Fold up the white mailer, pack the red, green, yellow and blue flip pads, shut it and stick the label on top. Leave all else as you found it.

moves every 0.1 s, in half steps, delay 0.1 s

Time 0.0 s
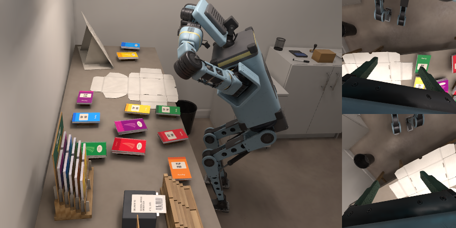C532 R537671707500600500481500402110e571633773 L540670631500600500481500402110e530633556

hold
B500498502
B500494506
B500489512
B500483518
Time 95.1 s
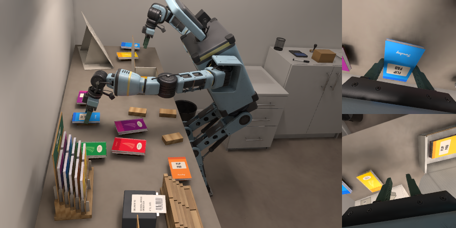C532 R476680728478597496512499401038e513644801 L416715564470595495516500401075e510667571

L502462501
L504432502
L509414504
L528420512e522458468
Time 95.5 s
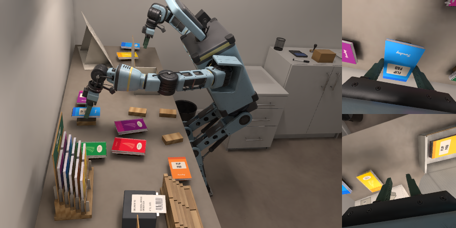C532 R476680728478597496512499401038e513644801 L417705564470595495515500401075e511663571

L548442521501500498500e543470445
L567460527502500496500e550480434
L582470533503500497500
L595484538502500494500
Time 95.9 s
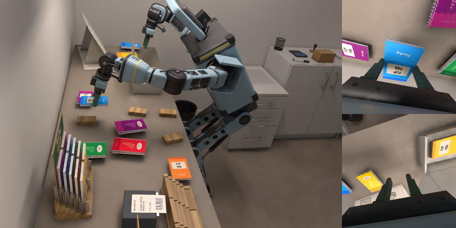C532 R476681728478597496512499401038e513644801 L428693569471595495516499401075e518656561

L607480546
L618478550502500494500e567490446
L624476551
L624478551502500494500
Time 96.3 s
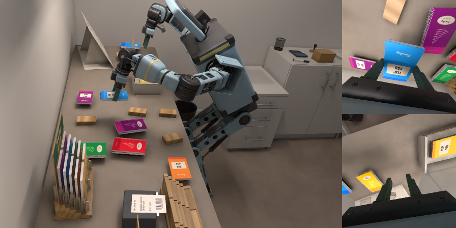C532 R476680728478597496513499401038e513644801 L452688578473596495516500401075e532655548

L623478553502500494500
L623476553502500494500e550490474
L622476550502500494500e546488478
L617478548502500494500e539486484
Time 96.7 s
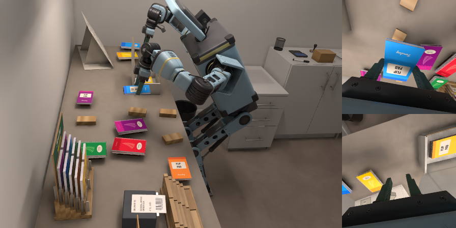C532 R476680728478597496513499401038e513644801 L478683588475597496516500401075e544654540

L594484540502500494500
L564488528
L533494514502500496500
L511498505
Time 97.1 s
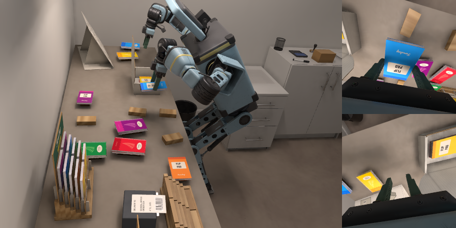C532 R476680728478597496512499401038e513644801 L496680595477597496516500401075e551652537

hold
hold
B497499500
B487497500
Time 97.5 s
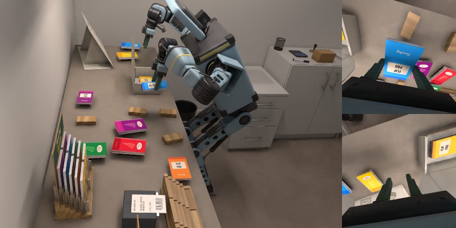C532 R476680728478597496512499401038e513644801 L497680596478598497516500401075e551652537

B472493500
L507496503 B458490500
B449487500
B445486500
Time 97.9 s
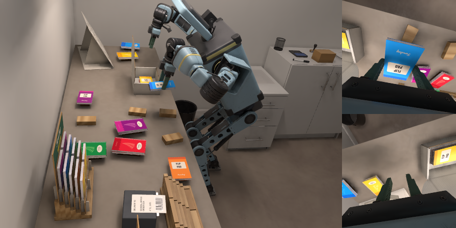C532 R488680733478597496512499401038e522644805 L509680601478598497516500401075e561652542

B446487500
B451488499
B461490499
B475494500
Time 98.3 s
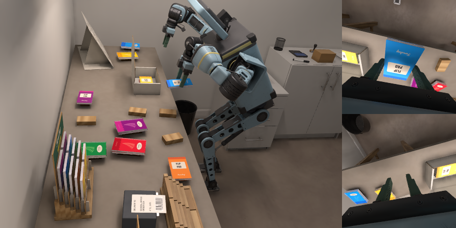C532 R512680744477597496512499401038e548644816 L533680611478597496516500401075e587652553

B490498500
hold
hold
hold
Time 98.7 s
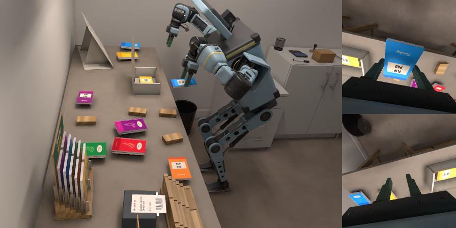C532 R514680744478597496512499401038e551644817 L534680612478598497516500401075e589652554

hold
hold
hold
hold
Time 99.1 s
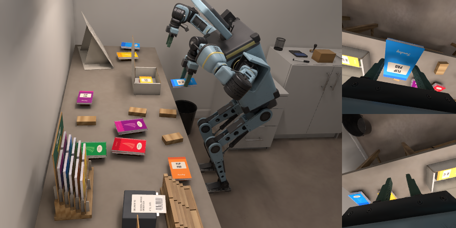C532 R514680744478597496512499401038e551644817 L534680612478598497516500401075e589652554

L488502519500512500500
L472508540501528503500
L449514567501548503500
L436516588503564503500
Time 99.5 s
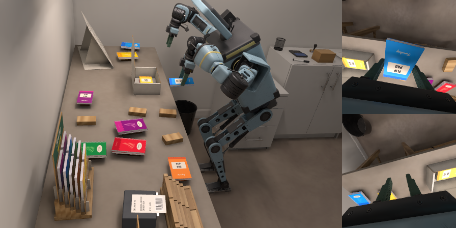C532 R514680744478597496512499401038e551644817 L531681617477597500502500400075e585652555

L429520600503572503500e417506551
L427520604504574506500e418506559
L427520604504574506500e420512564
L427520604504574506500e422516571
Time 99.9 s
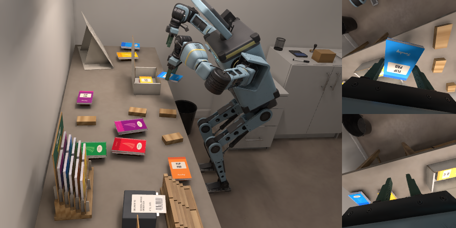C532 R514680744478597496512499401038e551644817 L516685639479597514450502413075e568653566

L427522604502574505500e425518579
L428518602502574505500
L431520599502572505500
L436522592503568503500
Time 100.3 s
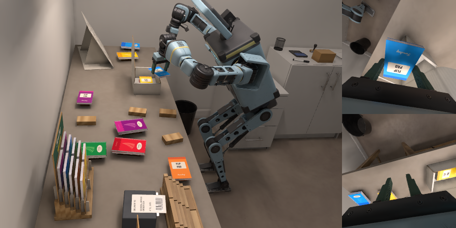C532 R514680745478597496512499401038e551644817 L499690664489596527409501458075e548658588

L450518570503552503500
L468514545503534503500
L484506522501516503500
L495502507499506502500
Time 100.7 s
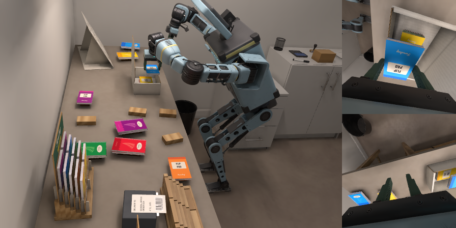C532 R514680745478597496512499401038e551644817 L491693675496595531401501485075e543660600

L500500500
hold
L498502499
L488508497
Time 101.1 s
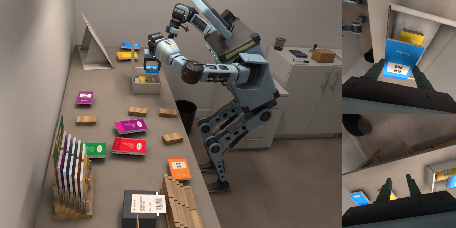C532 R514680744478597496512499401038e551644817 L491693675495595530401500486075e542661601

L476518494
L471538492e497514507
L473558493e498524504
L483564495e497530503
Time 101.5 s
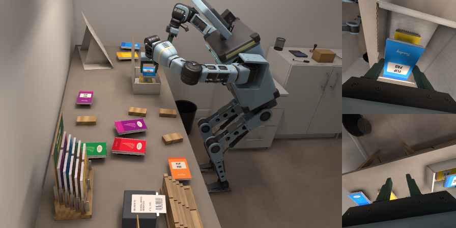C532 R514680745478597496512499401038e551644817 L486699674496595530401500486075e541662602

L494562498e498530499
L500544500
L502528501500500500513
L500512500
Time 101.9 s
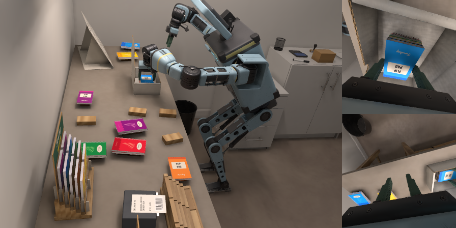C532 R514680744478597496512499401038e551644817 L485711674495595531401500486082e541669602

hold
hold
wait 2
R485498494493514491506 L500480500
R469496487486530481500 L503458499
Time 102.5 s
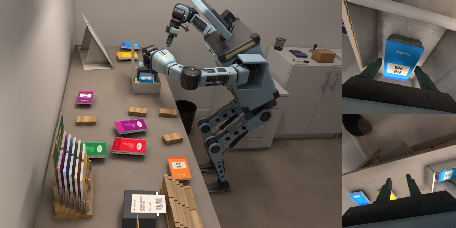C532 R513680744480598495508497400042e550644816 L485710674496595530401500486088e541669602

R447492475477550468500 L511432494
R430490466468568458500 L524418484502500501460
R417486460463576454500e459498458 L533418460508500501460e523466447
R413484458464578452500e461500459 L533430434514500502460e537480420
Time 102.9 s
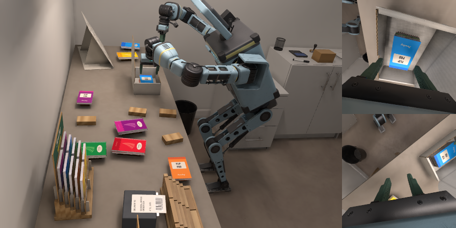C532 R501678739500598481468482407044e544644811 L488697671495595531401499486077e542664600

R412482458464580452500e462506457 L521442405521500502500e547498411
R410484457462580451500e465514461 L508452390527500503500e554512410
R408482456461580453500 L493456384530500502500
R405482457464576456500 L484452384529500504500
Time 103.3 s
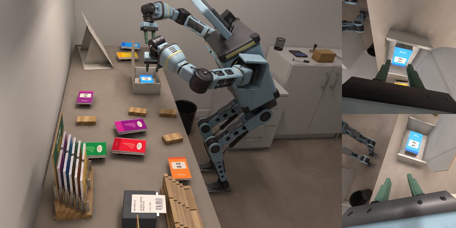C532 R480674729514583446412485455044e534647800 L491683647493587549401500485045e555663578

R407490453472560464500 L472454388531500504500
R411500449481542474500 L457456397531500504500
R429508452490522489500 L442470423525500502500
R452510464496508498500 L431484457518500503500
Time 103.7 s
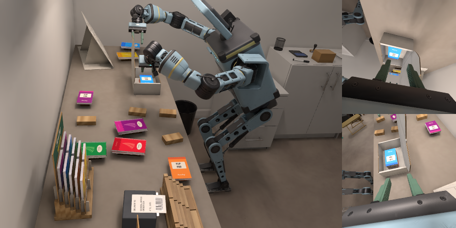C532 R463673720509571430401500487044e527649790 L484674627490575565401500485045e559665573

R477506482 L436498492
L450508511
R500500500 L470508513
L489502506500498500500
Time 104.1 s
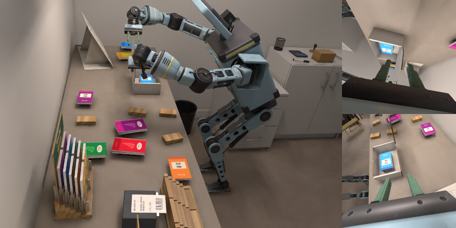C532 R458674716508571430401500488044e524651782 L472674626490571570401500486045e551662583

hold
hold
hold
hold
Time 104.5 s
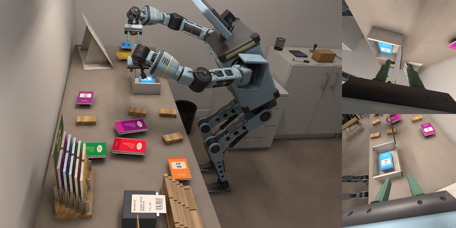C532 R458675716508571430401500488044e524651783 L472674626489570570401500485045e550662584

R497500501
R497498501 L499502502
hold
hold
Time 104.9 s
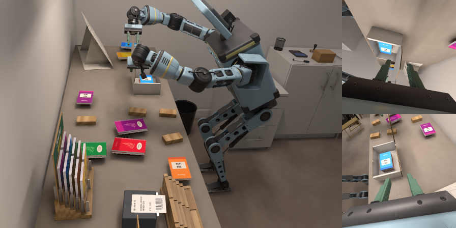C532 R458674716508571430401500488044e524650782 L471674626489571570401500485045e550662584

hold
R500520480 L496516515e500502500
R500540461499498497500 L493534532501500498500
R499552452 L492542538
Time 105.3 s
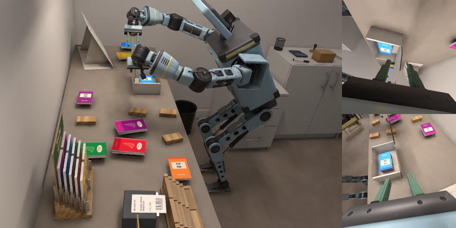C532 R458677714508571430401500488044e524651782 L471677628490571570401500485045e550662585

R497546455501498498500e488514473 L492538534499500497500
R500526474e492506483 L495522522
R499508491e498502495 L499506508
hold
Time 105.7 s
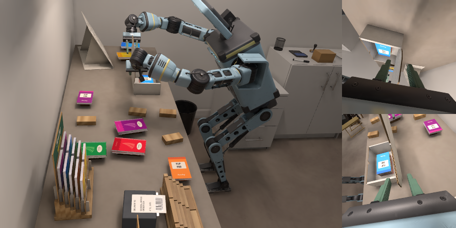C532 R458685706510571430401501487044e521654777 L470683634491571570401502485045e549666587

R500498500500500500460 L500498500502500501460
R500498500500500500460 L500500500500500500460
R500500500500500500464 L500502500500500500462
L500500500
